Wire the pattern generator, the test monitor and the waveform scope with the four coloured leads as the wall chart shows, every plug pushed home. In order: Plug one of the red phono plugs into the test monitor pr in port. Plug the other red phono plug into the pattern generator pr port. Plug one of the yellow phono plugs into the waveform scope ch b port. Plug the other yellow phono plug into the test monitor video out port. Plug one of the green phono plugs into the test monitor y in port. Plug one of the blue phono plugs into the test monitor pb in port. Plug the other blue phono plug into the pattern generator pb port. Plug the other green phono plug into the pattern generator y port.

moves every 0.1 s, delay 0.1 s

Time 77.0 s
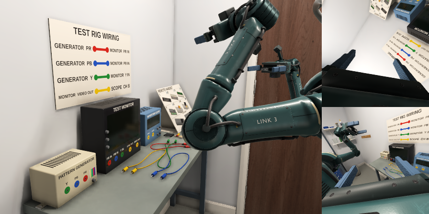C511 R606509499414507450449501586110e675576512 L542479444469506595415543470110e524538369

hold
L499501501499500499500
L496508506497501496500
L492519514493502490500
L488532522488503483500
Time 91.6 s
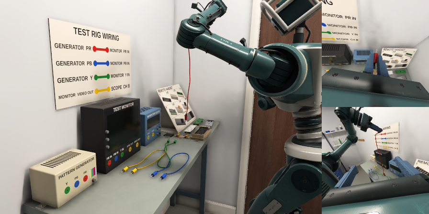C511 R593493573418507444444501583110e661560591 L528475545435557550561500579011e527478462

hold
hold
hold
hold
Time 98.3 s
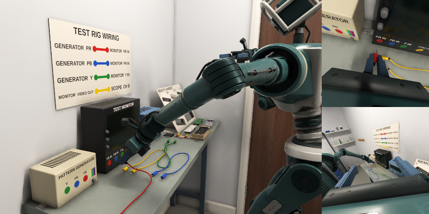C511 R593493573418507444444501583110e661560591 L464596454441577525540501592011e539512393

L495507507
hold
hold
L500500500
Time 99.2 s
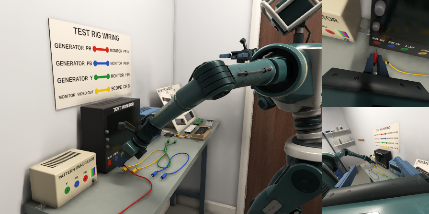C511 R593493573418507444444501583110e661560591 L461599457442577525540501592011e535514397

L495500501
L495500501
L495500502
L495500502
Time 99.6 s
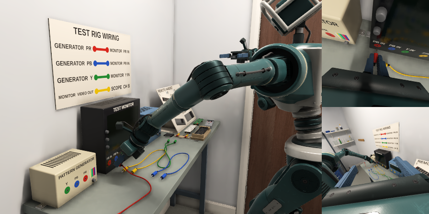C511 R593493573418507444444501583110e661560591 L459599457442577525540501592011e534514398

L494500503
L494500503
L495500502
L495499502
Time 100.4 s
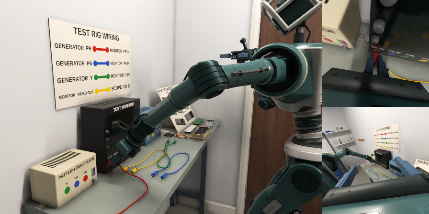C511 R593493573418507444444501583110e661560591 L456599459442578525540501592011e532514402

L492500504
L491500504
L489500505
L487500505
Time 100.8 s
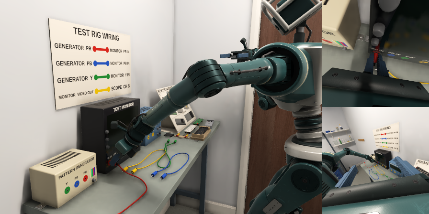C511 R594493573418507444444501583110e661560591 L455599459442578525540500592011e531513403

L486500506
L486500506
L499501500500500501500
hold
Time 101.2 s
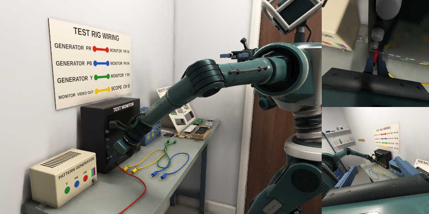C511 R594493573418507444444500583110e661560591 L454599460443578525540500592011e530513405

hold
hold
hold
hold
L500501500500500500500
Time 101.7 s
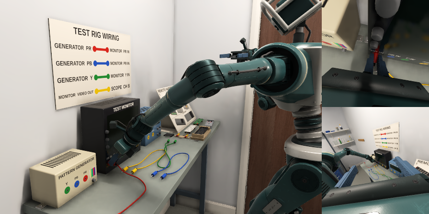C511 R593493573418507444444501583110e661560591 L454599460442578525540501592011e530513404

hold
hold
hold
L500501500500500500515
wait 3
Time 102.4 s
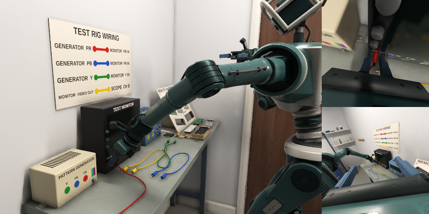C511 R593493573418507444444501583110e661560591 L454599460442578525540501592026e530513404

L500498500
L503493498501500501500
L507488496
L512482489500497501500
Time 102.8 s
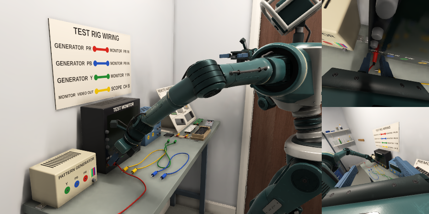C511 R593493573418507444444501583110e661560591 L454597459442577525540500592026e531513403

L514479480500492501500
L513481464500483501500
L510487451500474501500
L505494446500470501500
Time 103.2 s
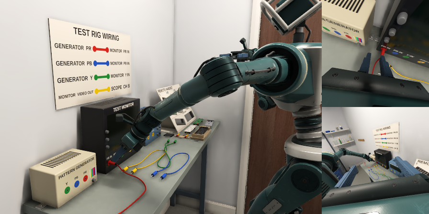C511 R593493573418507444444501583110e661560591 L460589448437576514523501597026e538511393

L501499446500470501500
L500502448500470501500
L501503448500469501500
L501503449499469501500
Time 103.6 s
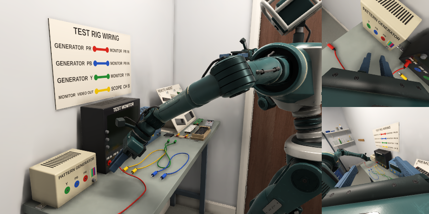C511 R593493573418507444444501583110e661560591 L461589425436576486479500598026e544511388

L501503449499470501500
L502503449499470501500
L503503448499470501500
L503503452499473501500
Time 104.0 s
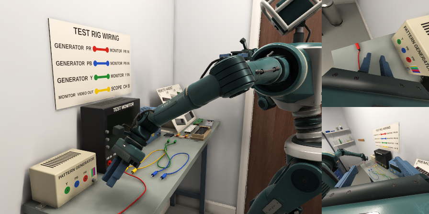C511 R593493573418507444444501583110e661560591 L462590403447574459439500579026e543511388

L503502458499478501500
L502501467499484501500
L501501477500489500500
L501501488500494500500
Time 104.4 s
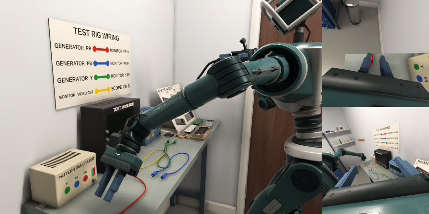C511 R593493573418507444444501583110e661560591 L463591387461573445418500558026e542511389

L500500496
hold
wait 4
L500500501
hold
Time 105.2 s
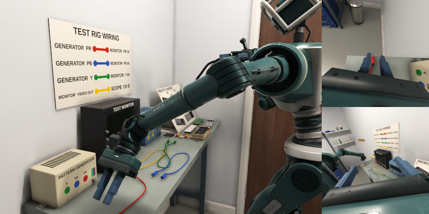C511 R593493573418507444444501583110e661560591 L463591385463573443416500555026e542512390

hold
hold
L498508499500495500500
L497518498500490500500
L498526497499485500500e475507529
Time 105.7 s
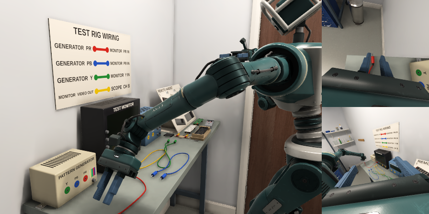C511 R593493573418507444444501583110e661560591 L463592385464573443415500553026e540512391

L500529497499483500500e476511533
L499523498500488500500e483511526
L501520499
L500513500
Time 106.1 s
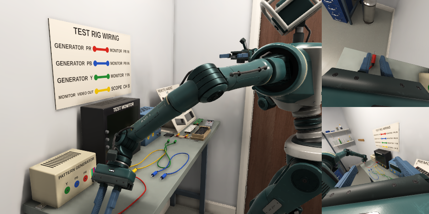C511 R593493573418507444444501583110e661560591 L462603384477573436406500535026e531517403

L500508500
L500503500
hold
hold
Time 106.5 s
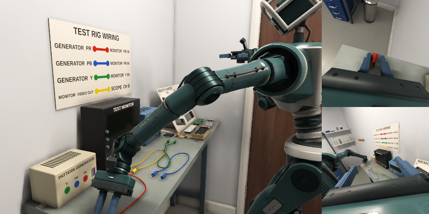C511 R593493573418507444444501583110e661560591 L462607384477573436406501534026e530518405

hold
L500500500500500500474
hold
hold
hold
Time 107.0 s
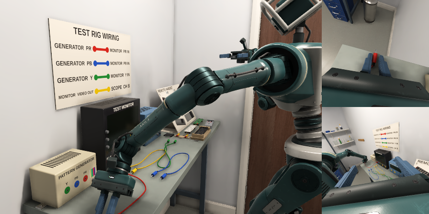C511 R593493573418507444444501583110e661560591 L462607384477573436406500534014e530518405

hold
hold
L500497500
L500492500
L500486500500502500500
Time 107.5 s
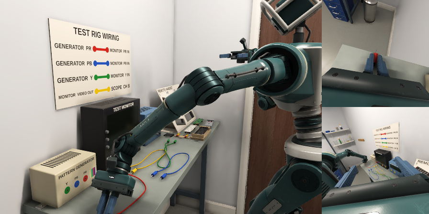C511 R593493573418507444444501583110e661560591 L462607384477573436406501534011e530518405

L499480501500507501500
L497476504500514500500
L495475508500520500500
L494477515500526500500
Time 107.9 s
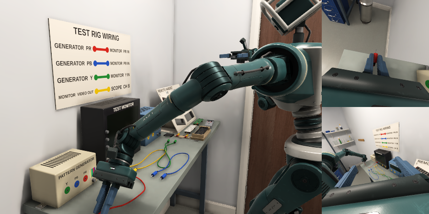C511 R593493573418507444444501583110e661560591 L461599385470573439410500544012e535514398

L493481521500529500500
L492486526500530500500
L492492529500531500500
L493496531501531500500
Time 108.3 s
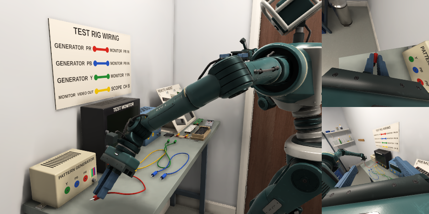C511 R593493573418507444444501583110e661560591 L459591393449573455434500576011e544511388

L493500531501531500500
L493503531500531500500
L493504532500531500500
L493505532501531500500
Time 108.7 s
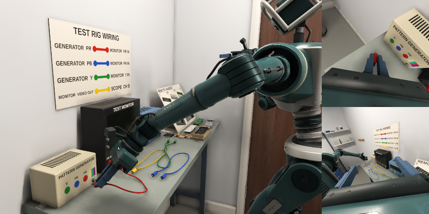C511 R593493573418507444444501583110e661560591 L456590406434573482475500597011e548510384

L492507531501531500500
L491509527500528500500
L491509521500521500500
L492508515500516500500
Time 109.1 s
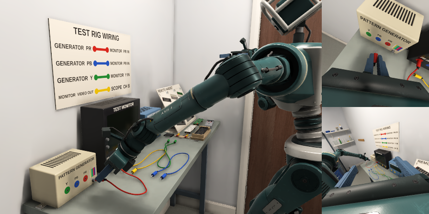C511 R593493573418507444444501583110e661560591 L452593419433573512518500598011e546511386

L493507512500513500500
L491509510500510500500
L490510507500507500500
L492508505
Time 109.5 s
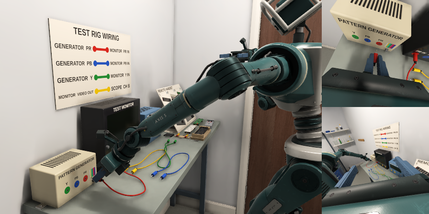C511 R593493573418507444444501583110e661560591 L449597424437573525536500593011e541512390

L495506503
hold
hold
hold
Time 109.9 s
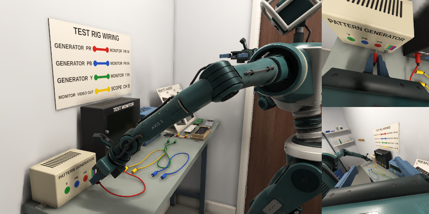C511 R593493573418507444444501583110e661560591 L446599426437573527539500592011e538514393

hold
L500500500
hold
L500500499
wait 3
